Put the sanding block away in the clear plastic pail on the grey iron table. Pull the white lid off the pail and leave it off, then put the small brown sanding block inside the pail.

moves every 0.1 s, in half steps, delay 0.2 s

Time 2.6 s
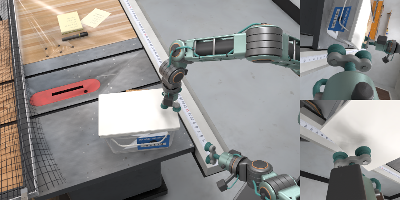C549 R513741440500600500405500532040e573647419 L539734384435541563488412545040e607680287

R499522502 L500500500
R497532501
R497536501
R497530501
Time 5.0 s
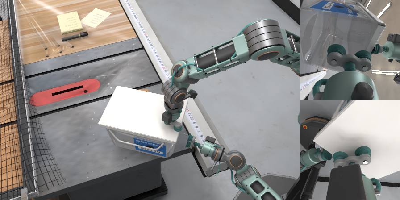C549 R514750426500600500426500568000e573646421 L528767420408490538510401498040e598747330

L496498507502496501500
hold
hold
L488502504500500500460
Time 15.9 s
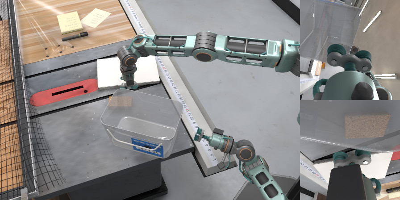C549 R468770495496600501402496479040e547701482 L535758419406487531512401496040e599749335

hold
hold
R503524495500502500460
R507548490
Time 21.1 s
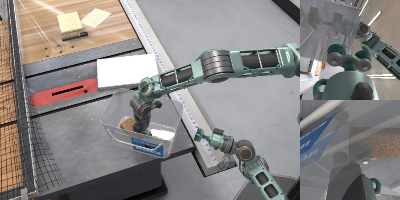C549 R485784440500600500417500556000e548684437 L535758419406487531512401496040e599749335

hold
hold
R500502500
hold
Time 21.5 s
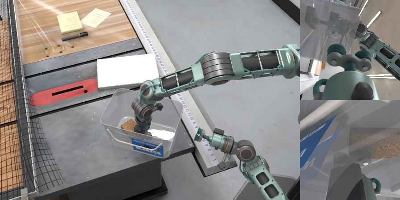C549 R485786440499600500417499556040e548686436 L536758419406487531513401495040e599749335

hold
hold
hold
hold
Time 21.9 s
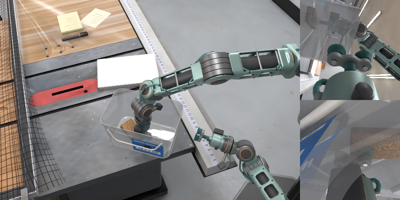C549 R485786440499600500417500556040e548686437 L535758419406487531513401496040e599749335

R500474500
R500444500
R500418500
R503404499
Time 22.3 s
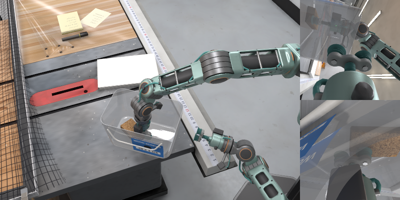C549 R485782440499600500417500556040e548685437 L535758419406487531512401496040e599749335

R502396501
R502396501501500498500e521440502
R500396500e521446505
R502400501
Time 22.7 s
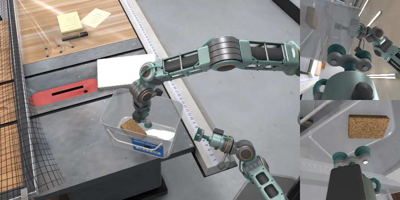C549 R485762440499600500417500556040e552670437 L535758419406487531513401496040e599749335

R509410501
R518420502
R540434505
R560444507
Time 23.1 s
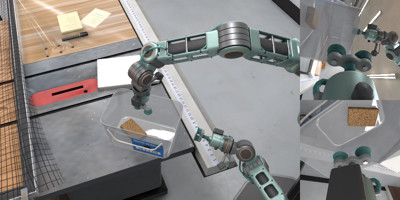C549 R486741441500600500417500556040e557658438 L535758419406487531513401496040e599749335

R563458506
R553474504
R528490502
R506498502
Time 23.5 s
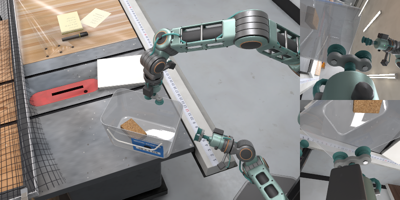C549 R497731442499600500417500555040e567646434 L535758419406487531513401496040e599749335

hold
hold
hold
hold
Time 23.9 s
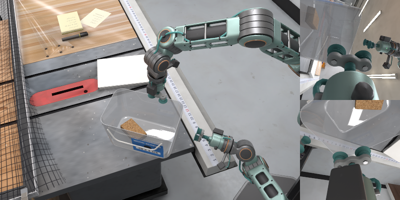C549 R500729442500600500417500555040e570644432 L535758419406487531512401496040e599749335

hold
hold
hold
hold
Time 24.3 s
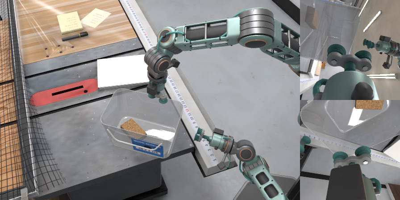C549 R500729442500600500417500555040e570644432 L535758419406487531513401496040e599749335

hold
hold
hold
hold
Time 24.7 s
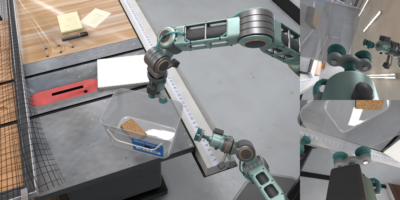C549 R500729442500600500417500555040e570644432 L535758419406487531513401496040e599749335

hold
hold
hold
hold
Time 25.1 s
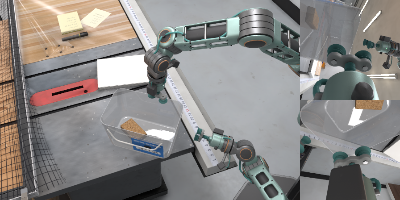C549 R500729442500600500417500555040e570644432 L535758419406487531513401496040e599749335

done
